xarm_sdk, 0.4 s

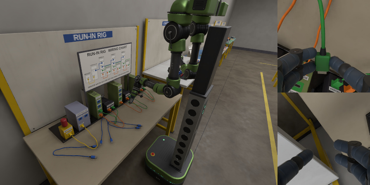R 345 -449 244, 41 8 -91, 41 88 26, 30, tips 0 -24 146, 12 23 146, -12 23 147. L 417 230 113, 33 1 -94, -41 90 -13, 17, tips 0 16 145, 12 -18 146, -12 -18 146. Base. Camera -266 1067 843, 50 -71 -50, -80 -60 5
right.set_servo_cartesian([345.0, -449.3, 243.8, 164.1, 19.2, 149.7])
right.set_gripper_position(201)
right.move_thumb(0.0, -24.0, 145.7)
right.move_index(11.5, 22.8, 146.4)
right.move_middle(-11.5, 23.0, 147.0)
left.set_servo_cartesian([416.8, 230.4, 113.1, -172.2, 17.6, -153.5])
left.set_gripper_position(113)
left.move_thumb(0.0, 15.7, 145.2)
left.move_index(11.5, -18.4, 146.1)
left.move_middle(-11.5, -17.9, 146.2)
base.move(0.0, 0.0, 0.0)

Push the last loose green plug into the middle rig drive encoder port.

right.set_servo_cartesian([345.1, -449.2, 243.8, 164.1, 19.1, 149.7])
right.move_thumb(0.0, -23.5, 145.6)
right.move_index(11.5, 22.3, 146.3)
right.move_middle(-11.5, 22.4, 147.0)
left.set_servo_cartesian([485.2, 229.1, 105.7, -178.8, 8.8, -181.7])
left.set_gripper_position(12)
left.move_thumb(0.0, 3.6, 140.1)
left.move_index(11.5, -7.4, 142.1)
left.move_middle(-11.5, -6.9, 142.3)
base.move(-0.1, 0.0, 0.0)
